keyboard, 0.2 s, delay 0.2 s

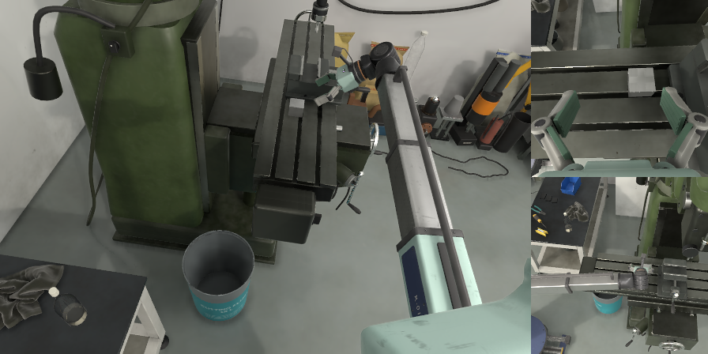R 214 657 943, -76 64 9, 12 0 99, 96. Base. Camera 1778, 6 75 66, 100 -8 0

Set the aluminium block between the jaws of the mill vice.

> r1 B 7 0 0.0
